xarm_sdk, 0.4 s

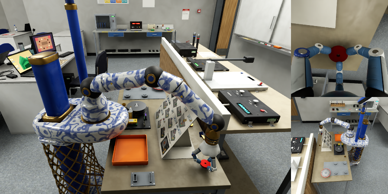R 656 -122 822, 0 -1 -100, 98 -21 1, 40, tips 0 -31 133, 23 13 132, -23 13 132. Base. Camera 452 -749 1512, -13 87 -47, 99 15 0
arm.set_servo_cartesian([655.9, -121.8, 822.3, 179.7, 0.3, 77.6])
arm.set_gripper_position(241)
arm.move_thumb(0.0, -31.1, 133.3)
arm.move_index(23.0, 13.3, 132.3)
arm.move_middle(-23.2, 13.1, 132.0)
base.move(0.0, 0.0, 0.0)

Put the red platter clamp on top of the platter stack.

arm.set_servo_cartesian([673.9, -120.8, 932.9, 179.8, 0.3, 77.6])
arm.set_gripper_position(154)
arm.move_thumb(0.0, -26.8, 131.7)
arm.move_index(17.1, 10.1, 129.3)
arm.move_middle(-17.1, 9.8, 129.1)
base.move(0.1, -0.1, 0.0)
